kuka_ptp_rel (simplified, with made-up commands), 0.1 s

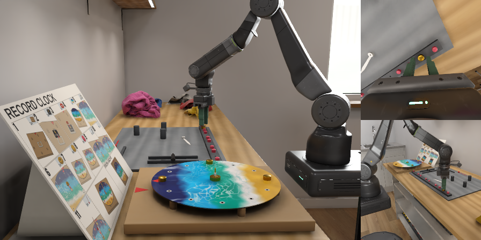R joints 29 40 84 0 56 0, 471 -307 51, 0 0 -100, -50 -87 0, 30. Torso joints 413. Base. Camera 607 1142 344, -2 -98 -19, -100 3 0

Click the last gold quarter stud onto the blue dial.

PTP_REL {A1 0.01, A2 0.43, A3 0.20, A4 0.00, A5 -0.62, A6 -0.01}
